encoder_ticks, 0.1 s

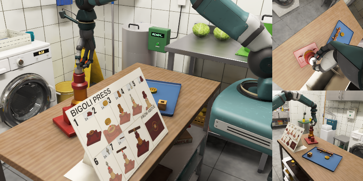R joints -16 48 61 70 93, 674 207 265, -12 59 -80, 18 -78 -60, 23, tips 9 27 124, 22 65 125, 4 65 124. Torso joints 725. Base. Camera -86 809 617, 56 -70 -44, -78 -63 3
1869,2594,2738,2849,3110,23,9,27,124,22,65,125,4,65,124,725,0,0,2048

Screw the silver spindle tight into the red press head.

1887,2584,2722,2872,2996,39,11,17,124,22,75,125,4,75,125,725,0,0,2048
